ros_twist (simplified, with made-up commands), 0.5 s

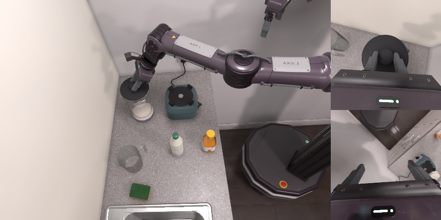R 370 65 409, 0 0 -100, 0 100 0, 110. L 725 509 247, 37 46 -81, 77 -64 -1, 38. Camera 183 831 977, 40 -35 -85, -76 -64 -10

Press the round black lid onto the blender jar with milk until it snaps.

right_twist: {linear: {x: -0.001, y: 0.000, z: 0.000}, angular: {x: 0.00, y: 0.00, z: 0.00}}
right_gripper: {position: 0.110}
left_twist: {linear: {x: 0.005, y: -0.001, z: 0.000}, angular: {x: 0.00, y: 0.00, z: 0.00}}
left_gripper: {position: 0.000}
